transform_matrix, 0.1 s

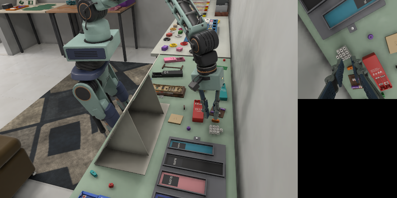R 564 -394 79, 17 -1 -98, -91 38 -17, 22. Base. Camera 430 -1047 588, -13 82 -56, 99 11 -6
matrix: -0.377 -0.910 0.173 0.564 -0.925 0.381 -0.013 -0.394 -0.054 -0.165 -0.985 0.079; gripper: 0.022
base: 0.000 0.000 0.000

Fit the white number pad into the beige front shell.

matrix: -0.653 -0.728 0.208 0.572 -0.747 0.665 -0.021 -0.398 -0.123 -0.169 -0.978 0.079
